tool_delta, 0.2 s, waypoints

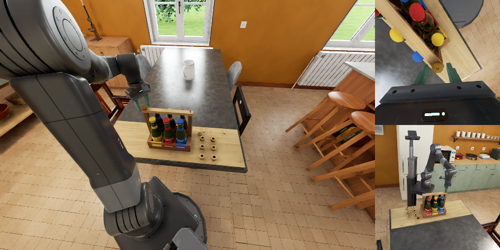R -239 438 529, 0 100 0, -64 0 -76, 46. Base. Head -49 48. Camera 745, 0 74 67, 100 0 0

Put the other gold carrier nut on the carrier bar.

R500500489500500496500 B500500500 E501500
